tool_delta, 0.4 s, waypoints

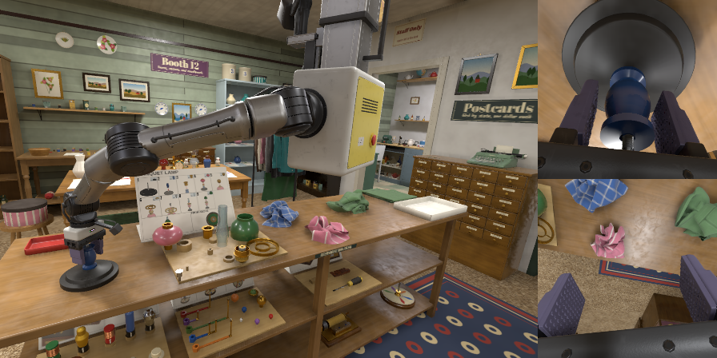R 186 -63 1402, 0 100 0, 58 0 81, 94. L -539 448 752, 0 100 1, -25 1 -97, 54. Base. Camera 524, 1 23 97, 100 -6 0

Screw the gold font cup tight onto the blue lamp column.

R500500500 L500500465500500500499 B500500500
